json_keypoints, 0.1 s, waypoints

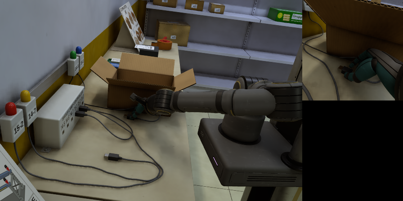R 436 -77 18, 51 -26 -82, -28 -95 12, 9, tips 13 24 104, 13 54 105, 6 37 62. Base. Camera 517 759 492, -15 -89 -44, -99 11 12
{"arm": {"points": [374.9, -46.2, 116.9, 439.8, -63.1, 16.3, 431.7, -90.6, 19.8], "thumb": [12.5, 23.8, 104.2], "index": [12.9, 53.9, 105.1], "middle": [5.6, 36.6, 61.9]}, "base": [0.0, 0.0, 0.000]}

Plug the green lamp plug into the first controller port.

{"arm": {"points": [375.5, -46.9, 111.5, 440.1, -65.2, 11.2, 432.9, -89.6, 14.2], "thumb": [12.5, 26.5, 104.2], "index": [12.9, 51.5, 105.0], "middle": [5.5, 35.9, 61.5]}, "base": [-0.1, 0.4, 0.000]}
